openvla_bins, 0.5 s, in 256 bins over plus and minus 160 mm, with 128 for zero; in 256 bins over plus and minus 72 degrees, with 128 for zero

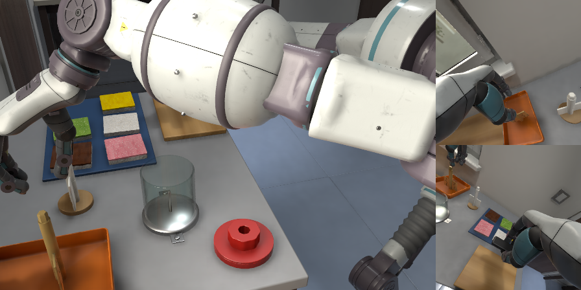R -93 -241 1022, 0 82 57, -97 14 -21, 21, tips 22 36 153, 30 78 155, 6 78 154. L -267 40 657, -3 83 56, 91 -21 35, 37, tips 21 -29 154, 30 -86 155, 6 -86 154. Base. Camera 599, 0 -83 -56

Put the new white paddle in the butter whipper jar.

128 128 128 128 128 128 14 128 128 128 128 128 128 128 128 128 115 84 204 128 139 132 78 128 128 128 128 128 128 128 128 128 128 128 128
